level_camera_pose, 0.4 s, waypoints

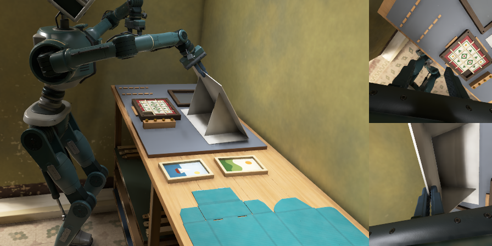R 129 456 1704, 62 77 16, -73 64 -24, 5. L -231 403 2023, 0 100 1, 74 0 -67, 59. Base. Camera 1590, 3 38 92, 100 -8 0
R532614676562577516427564476005 L442601756500600501574500433059 B500500500

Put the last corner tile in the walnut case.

R530602673560578517426563476000
